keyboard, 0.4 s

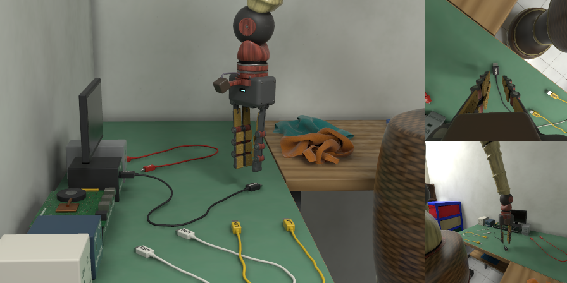R 80 364 1223, -1 100 0, 64 0 -76, 30. Base. Camera 432, 0 26 97, 100 0 0

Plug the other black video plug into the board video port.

> f7 z3
